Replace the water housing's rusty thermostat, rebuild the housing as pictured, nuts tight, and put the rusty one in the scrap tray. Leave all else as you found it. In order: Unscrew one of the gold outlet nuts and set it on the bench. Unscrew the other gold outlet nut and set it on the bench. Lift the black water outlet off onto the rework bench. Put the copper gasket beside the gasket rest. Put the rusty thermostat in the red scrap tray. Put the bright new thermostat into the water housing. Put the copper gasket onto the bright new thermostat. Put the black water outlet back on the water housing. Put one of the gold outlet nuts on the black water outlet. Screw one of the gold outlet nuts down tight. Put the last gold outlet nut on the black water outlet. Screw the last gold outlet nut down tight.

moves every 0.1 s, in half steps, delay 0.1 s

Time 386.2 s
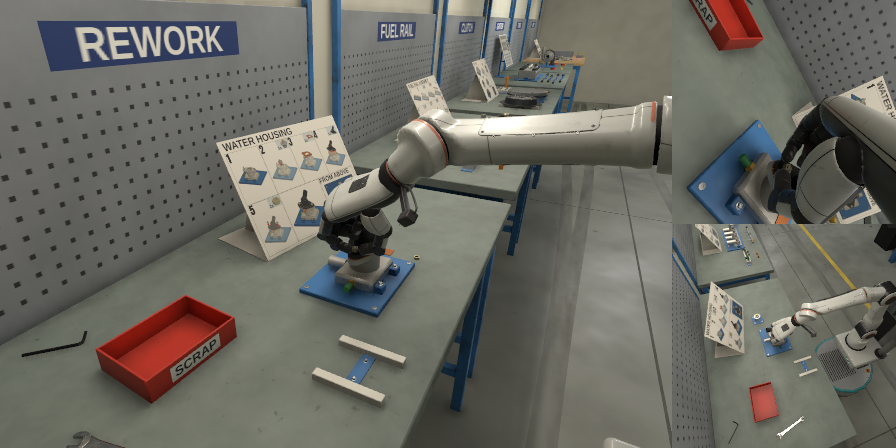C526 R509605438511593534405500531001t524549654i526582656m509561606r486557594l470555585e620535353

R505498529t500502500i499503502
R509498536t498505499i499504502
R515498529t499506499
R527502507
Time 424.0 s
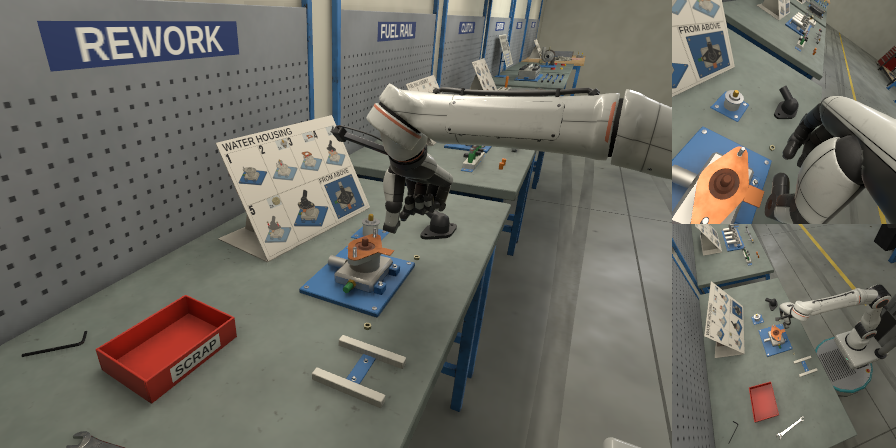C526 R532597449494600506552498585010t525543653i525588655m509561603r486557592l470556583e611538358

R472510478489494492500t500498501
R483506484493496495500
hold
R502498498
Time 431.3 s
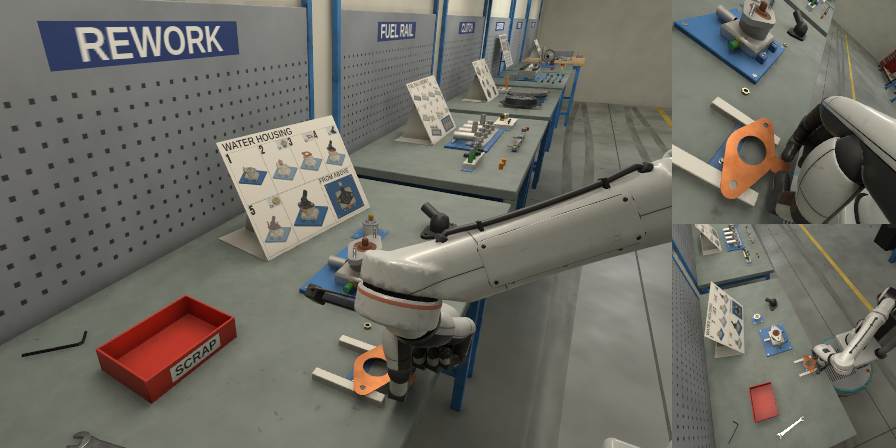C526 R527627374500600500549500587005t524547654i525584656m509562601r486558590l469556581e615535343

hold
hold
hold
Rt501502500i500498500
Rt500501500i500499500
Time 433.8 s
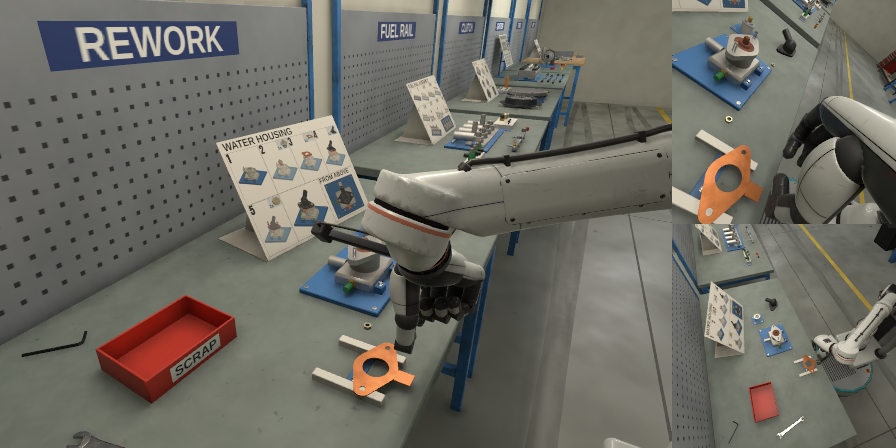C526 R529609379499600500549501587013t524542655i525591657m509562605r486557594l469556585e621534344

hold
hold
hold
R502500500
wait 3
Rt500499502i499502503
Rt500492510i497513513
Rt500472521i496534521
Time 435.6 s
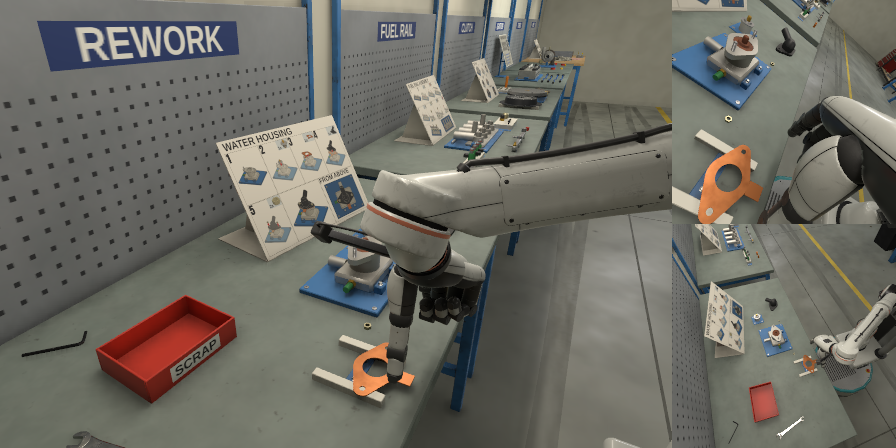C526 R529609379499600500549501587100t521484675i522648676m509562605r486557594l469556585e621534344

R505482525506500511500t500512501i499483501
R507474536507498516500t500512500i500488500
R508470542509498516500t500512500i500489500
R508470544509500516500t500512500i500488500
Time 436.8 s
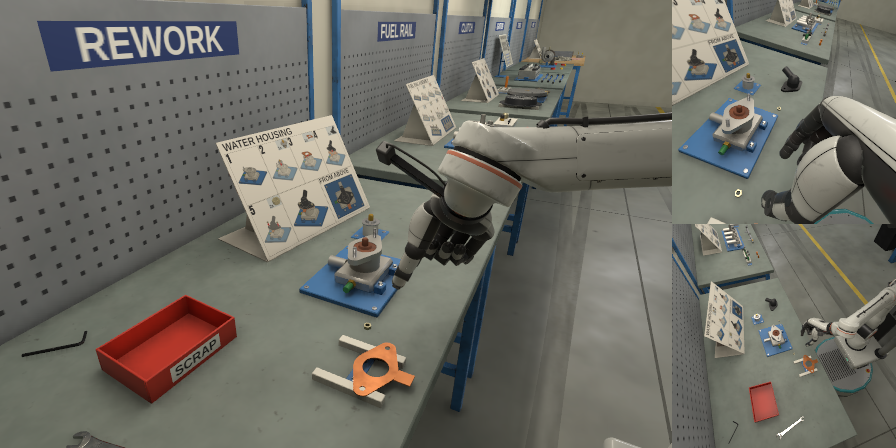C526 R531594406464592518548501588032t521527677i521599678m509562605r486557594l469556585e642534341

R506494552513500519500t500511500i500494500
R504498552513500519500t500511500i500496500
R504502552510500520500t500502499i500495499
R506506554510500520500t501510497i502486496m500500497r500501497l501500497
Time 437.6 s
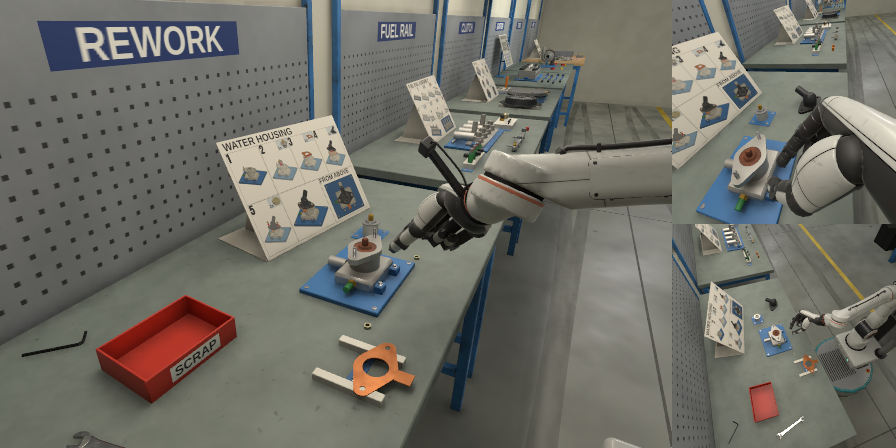C526 R530594431439573531547501588002t522548675i523581676m509562604r486557592l470556583e649535335

R504512552511500518500t499496502
R506512544511502516500i498512503
R503510535508502512500
R502506521505502507500
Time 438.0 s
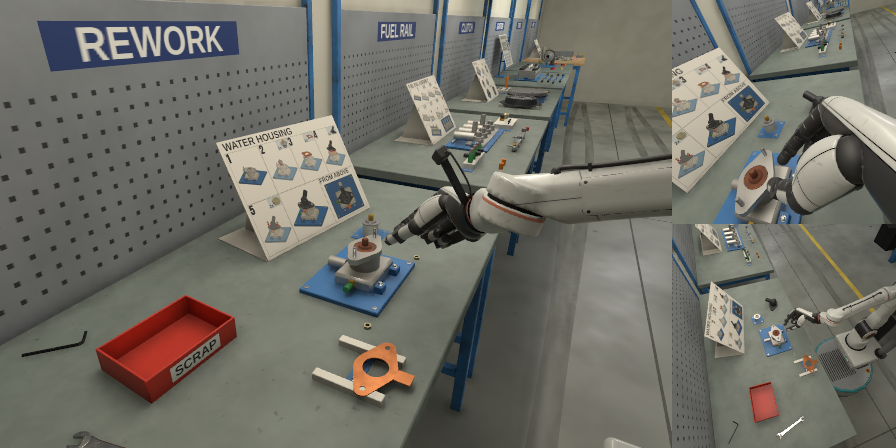C526 R531596440431564535546501589010t521544677i522588678m509562606r486557594l470556585e648535334

hold
hold
hold
hold
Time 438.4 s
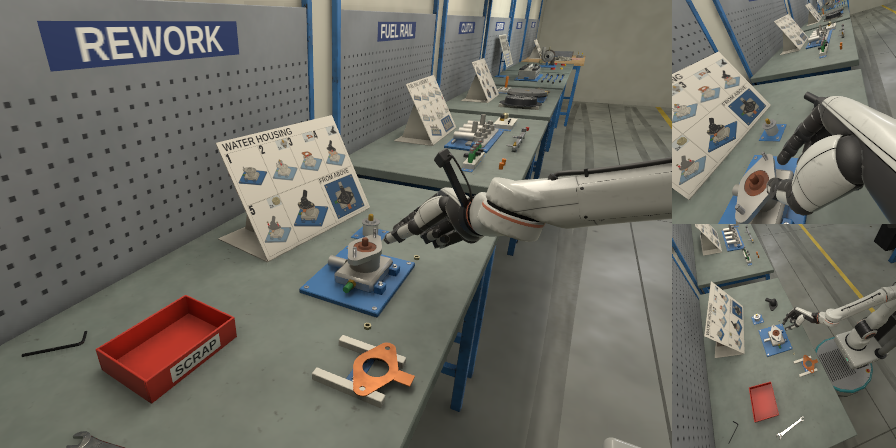C526 R531596442430562536547500589010t521544677i522589678m509562606r486557594l470556585e647535335

R491504506
R477510512
R466516516
R460518519
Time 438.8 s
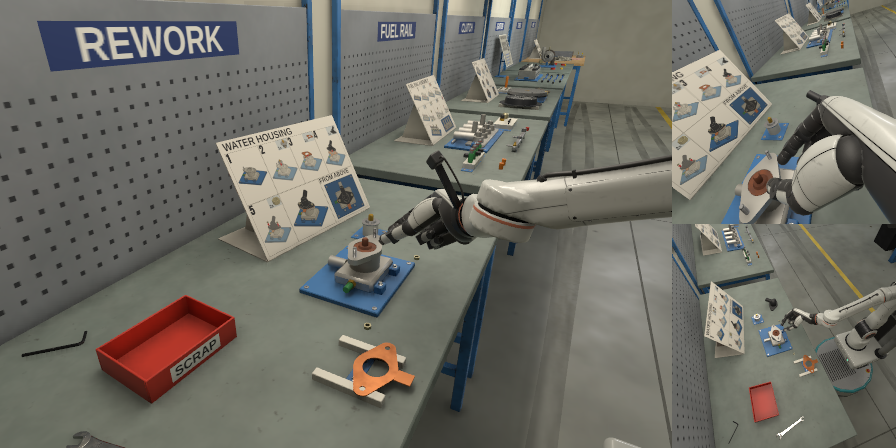C526 R527598444430562537547500588010t521544677i522589678m509562606r486557594l470556585e644534336

R464516518
R473514513
R482512511
R484510509
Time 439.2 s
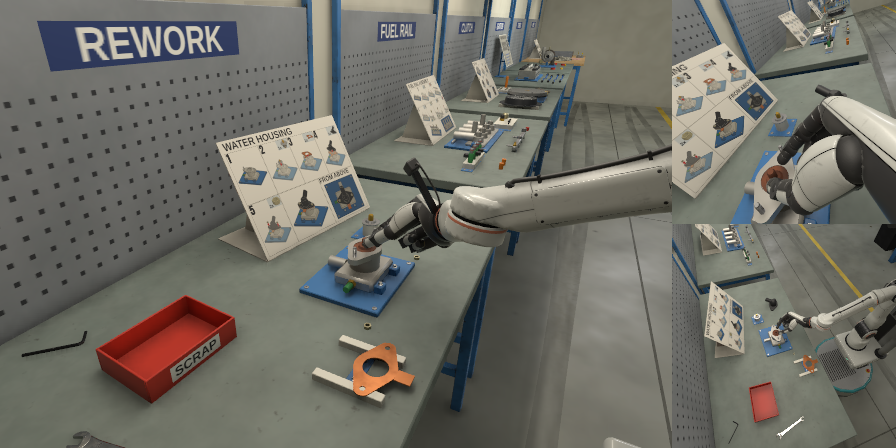C526 R519602448431562537547500588010t521544677i522589678m509562606r486557594l470556585e635534342

R486510508
R489510506
R493504503
hold
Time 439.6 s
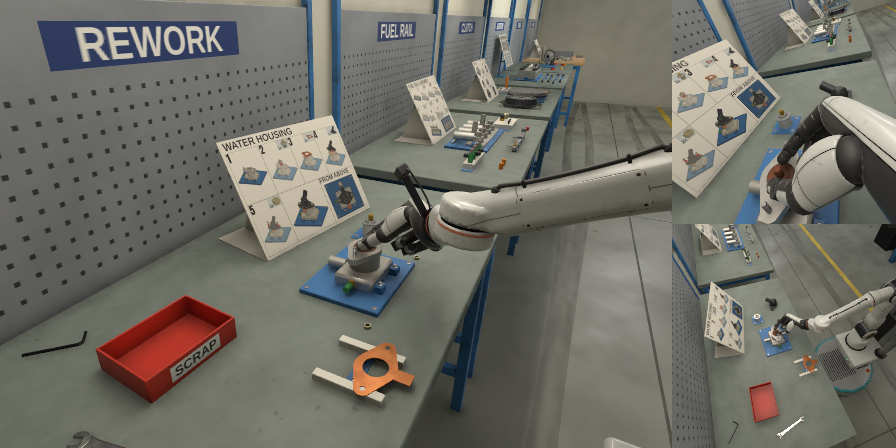C526 R517604449430562537547500588010t521544677i522589678m509562606r486557594l470556585e631534344

R502498500
Rt500504500i500498500
Rt500506500i500496500
Rt500506500i500496500
Rt500505500i500495500
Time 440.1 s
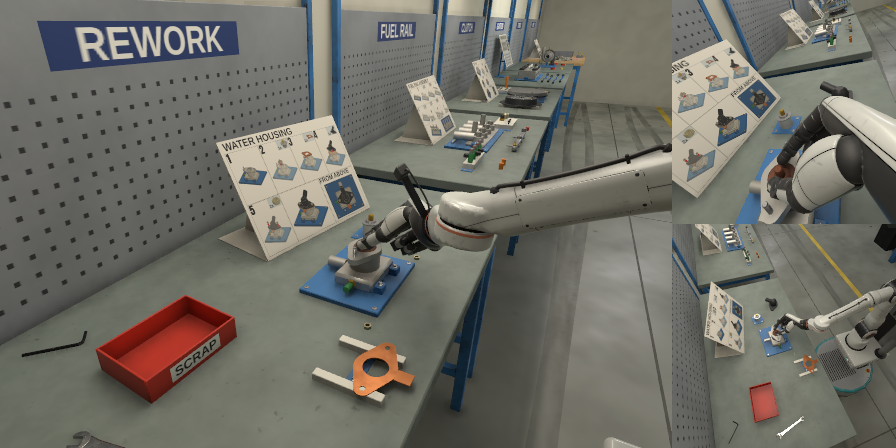C526 R517604449430562537547500588005t521548677i522586678m509562606r486557594l470556585e631534344

Rt500505500i500495500
Rt500505500i500495500
Rt500503499i500497499
Rt501508497i501492497m500500497r500501497l500500497
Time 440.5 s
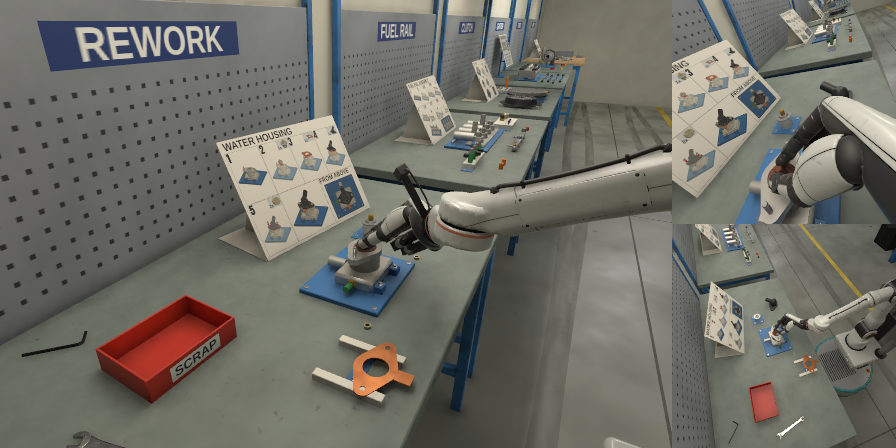C526 R517604449430562537547500588000t521551677i522583679m509562606r486557594l470556585e631534344

Rt501514495i502487495m500499495r500500496l501500496
Rt501515495i502486495r500500496l501501496
Rt501515495i502486495m500500495r500500496l501501496
Rm500500495r500500496l501501496
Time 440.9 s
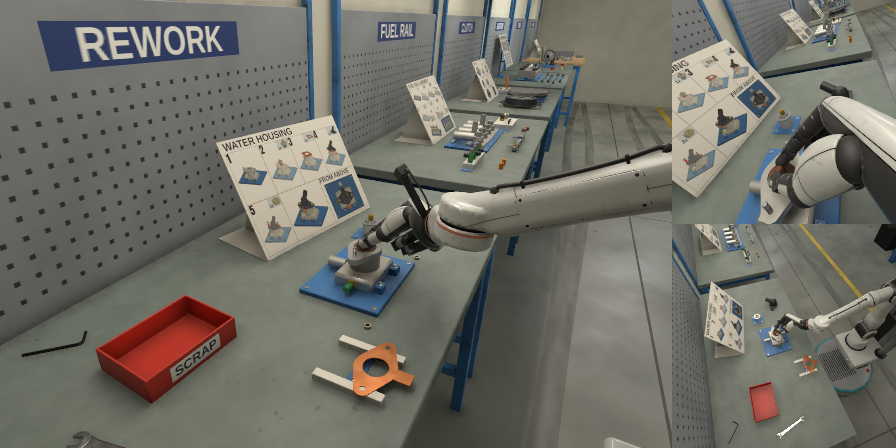C526 R517604449430562537547500588000t521552677i523582678m509561602r486557590l470556581e631534344

Rr500501496
Rm500500496r500501496l500501497
Rm500500496r500501496l500501497
R500496500
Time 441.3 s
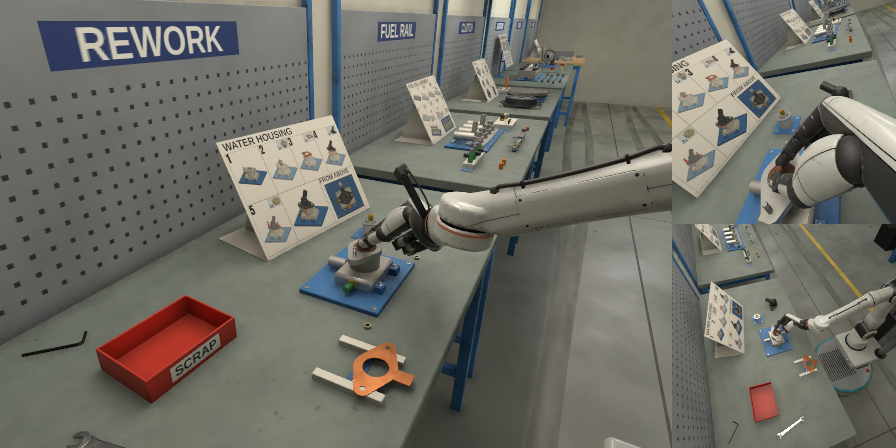C526 R517604449430562537547500588000t521552676i523582678m509562597r486558585l470557577e631534344

R500484500t502515495m500500496r499501497l500501497
R502468498
R502454498m500501497r499502498l500501498
R502450498
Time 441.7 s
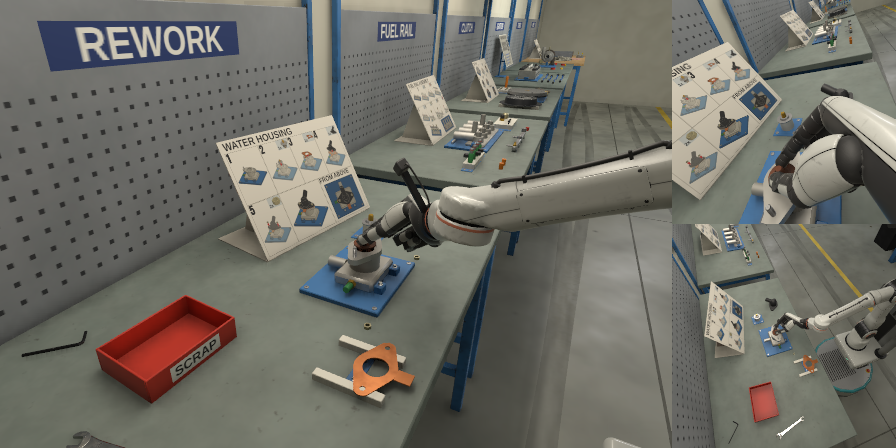C526 R517599449430562537547500588000t521552676i523582678m510562592r486559581l469559573e633534343

R500448498m500502498r500502498
R498452489
R491462464503496496500
R481476437505490495500
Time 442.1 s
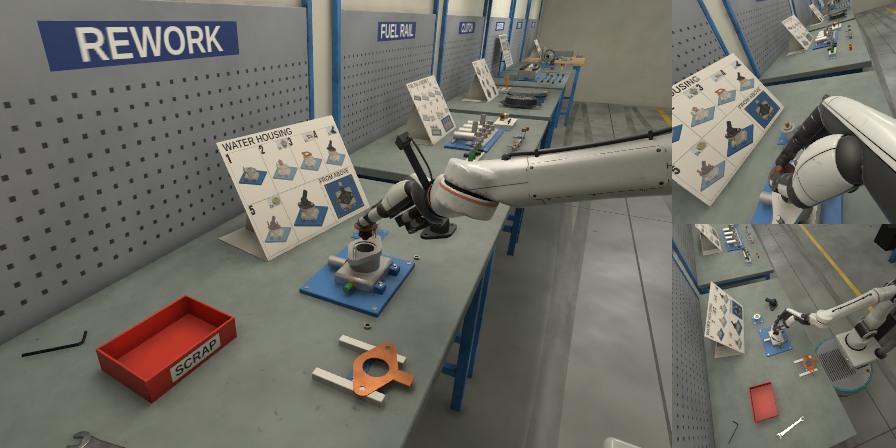C526 R516590448431562537547500588000t521552676i523582678m510564590r486560580l469559572e635534342

R473486415505488493500
R467490404506486491500
R457496404506482489500
R444500410506480489500
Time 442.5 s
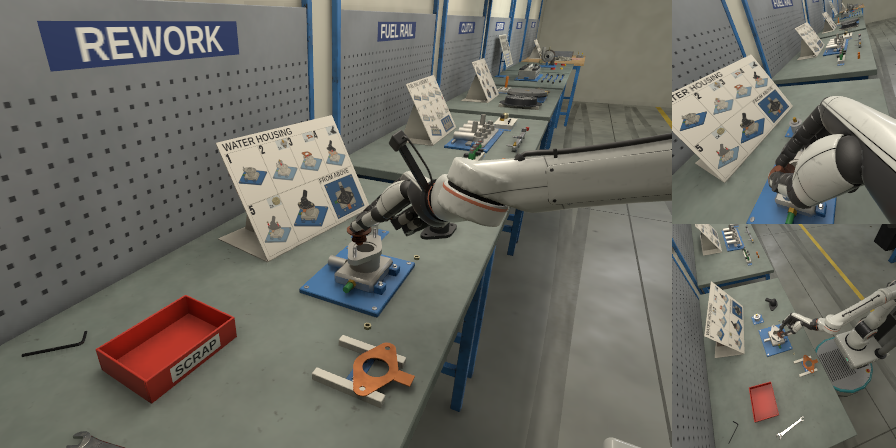C526 R511586431431564534540494592000t521552676i523582678m510564590r486561579l469559572e640534341

R431502424508478489500
R419504434509476487500
R409508446507476487500
R404510457507478487500
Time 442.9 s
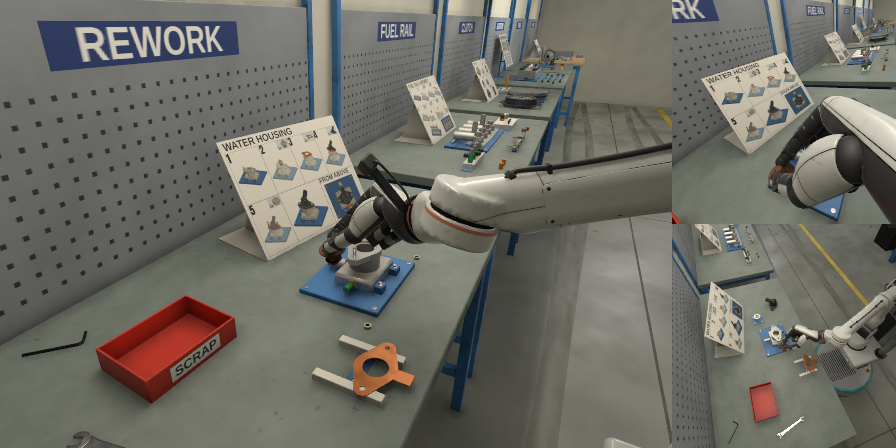C526 R494587411434569527522483596000t522552676i523582678m510564590r486561579l469559572e631534344

R399510462509478487500
R399510466508478489500
R399512466508476489500
R400512467510476490500
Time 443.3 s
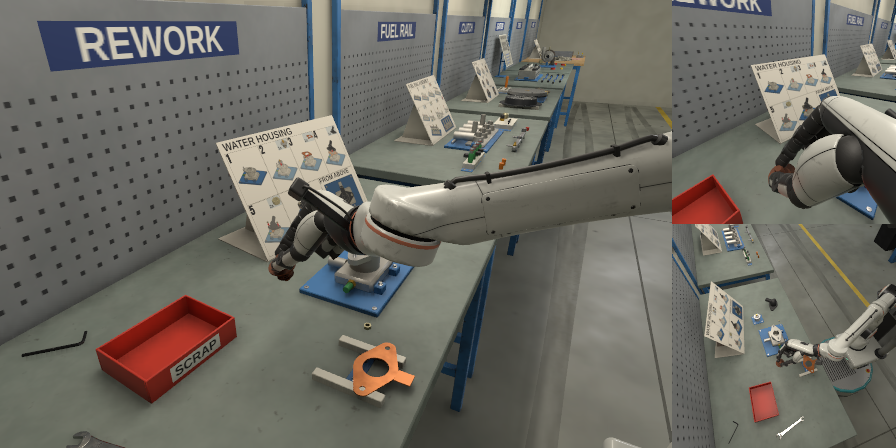C526 R474589403437574522507477597000t522552676i523582678m510564590r486561579l469559572e617535345

R399510466510476490500
R399510466508478489500
R402516471508480489500
R407524474508480491500
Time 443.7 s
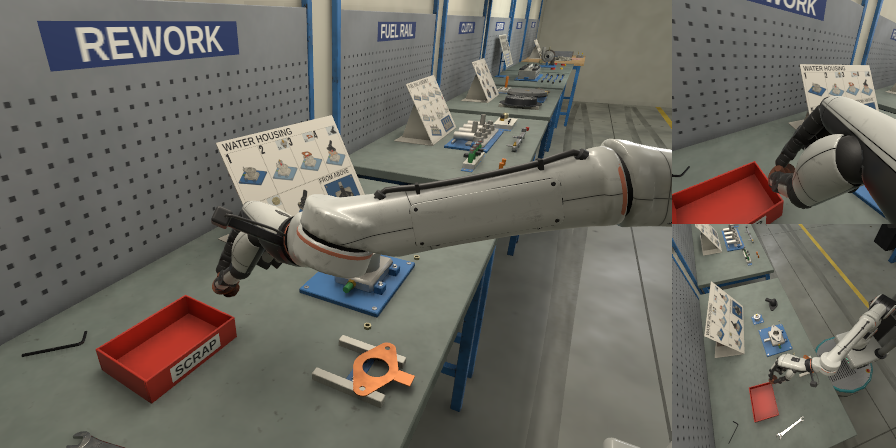C526 R452592395442580517488471595000t522552676i523582678m510564590r486561579l469559572e599540346

R426538484507484495500
R446552494504490499500
R461562503
R472566507
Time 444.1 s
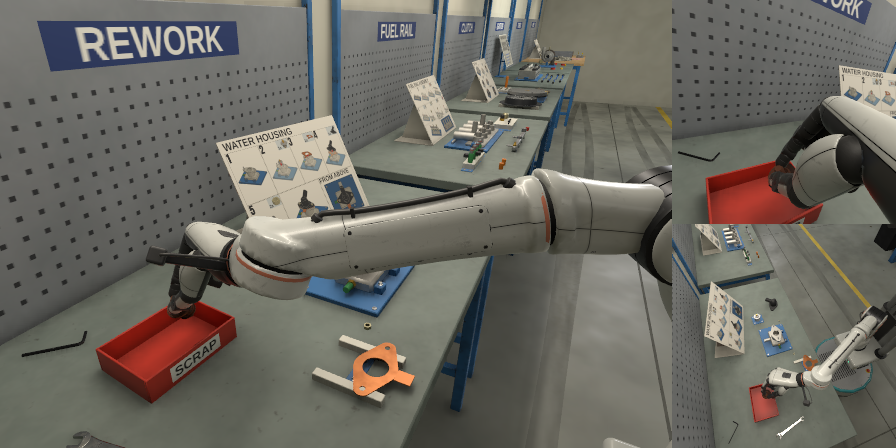C526 R435601391446583515476468591000t522552676i523582678m510564590r486561579l469559572e584548346

R482554507
R491540506
R497530504
R502522502
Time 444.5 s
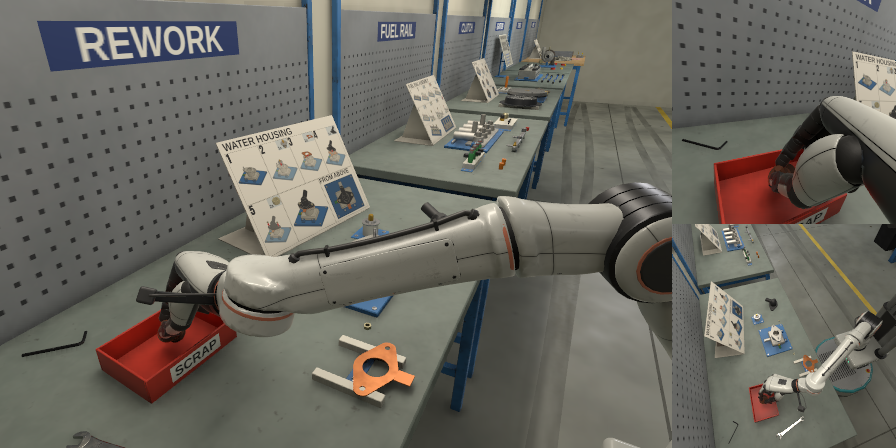C526 R430613392445582515476467591000t522552676i523582678m510564590r486561579l469559572e578553347

R502510500
hold
hold
Rt501511497i502489497
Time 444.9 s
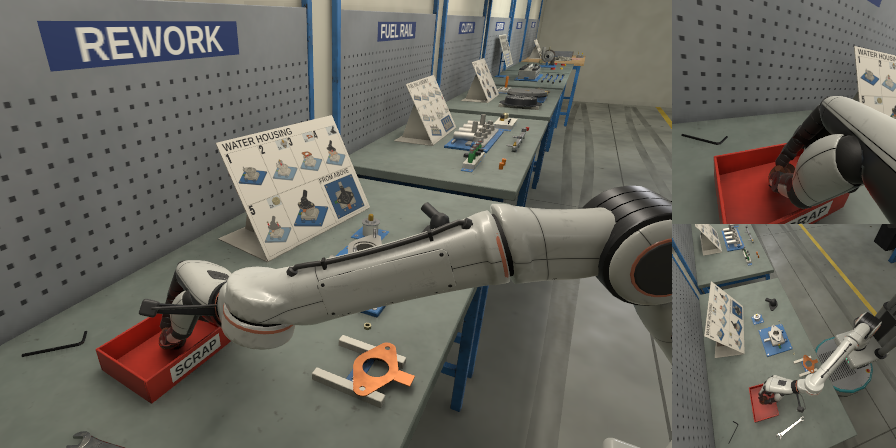C526 R429616392445582515476467591000t522552676i523582678m510564590r486561579l469559572e578553347

Rt500504499i500496499
Rt500499500i500501500
Rt500499500i500501500
Rt500498500i500502500
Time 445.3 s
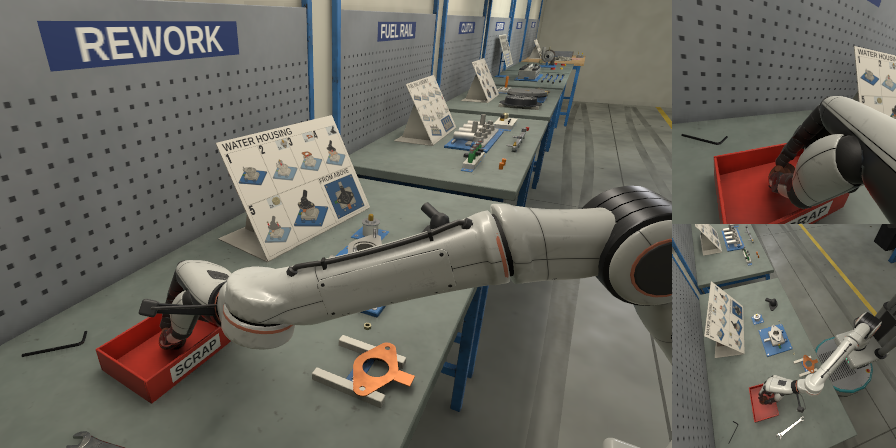C526 R429616392445582515476467591002t522551677i522583678m510564589r486561579l469559572e578553347

Rt500498500i500502500
Rt500494500i499506500m500499502r500499502l500499502
R504498501t500488500i499511500m499501505r500496504
Rt500488500i499512500m499500507r500498509l501497507
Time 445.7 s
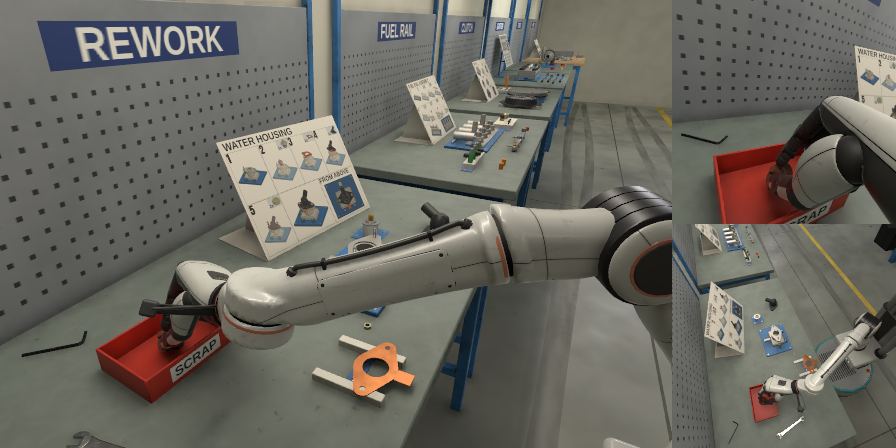C526 R430616392445582515476467591005t522548677i522585678m510564590r486560580l469559573e578553347

Rm500496508r500499506l501499504
Rm500498509r500500504l501498508
Rr500500503l501499506
R502494500m499501505
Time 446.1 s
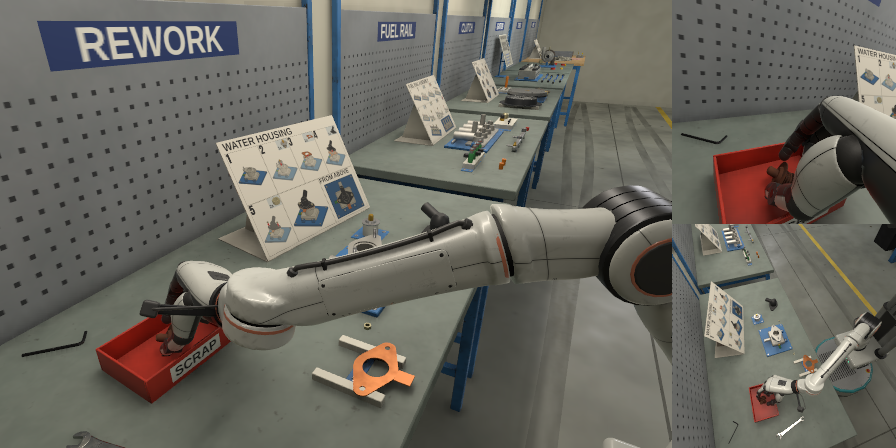C526 R430617392445582515476467591021t521537677i522597678m509561600r486558587l469557579e578553347

R502480500r500500503
R504466501m500500502r500500503
R508452500r500500503l500500501
R516440499m500500501
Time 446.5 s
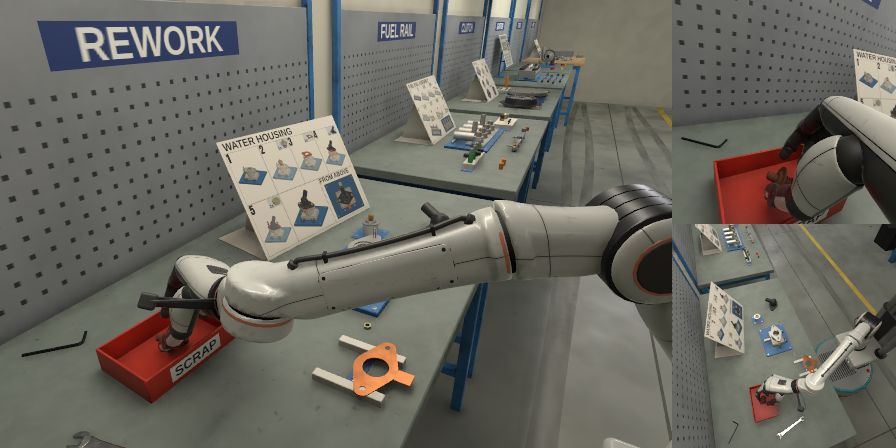C526 R430613392445582515476467591022t521536677i522598678m509562604r486557591l470555584e578553347

R533426496500502502500
R553418498497504504500
R578432509495510505500
R595456522492516509500
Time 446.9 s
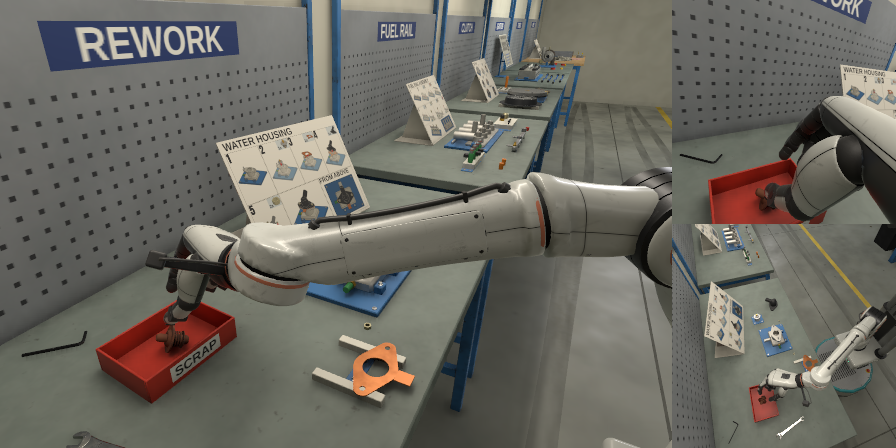C526 R436598391443581515478467592022t521536677i522598678m509561605r486557593l469555585e587547346

R606472532492520511500
R609480537491522513500
R609484539490522512500
R611484540490522512500
